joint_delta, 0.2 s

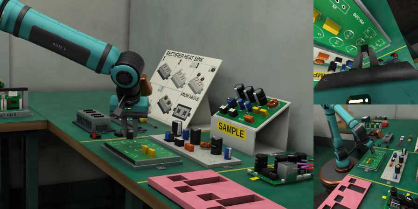R joints 47 -5 117 27 67 -97, 493 -326 67, 34 26 -90, -63 78 -1, 19. Camera -610 -1416 442, 73 66 -18, 67 -74 4

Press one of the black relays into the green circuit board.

R484507498481577343481
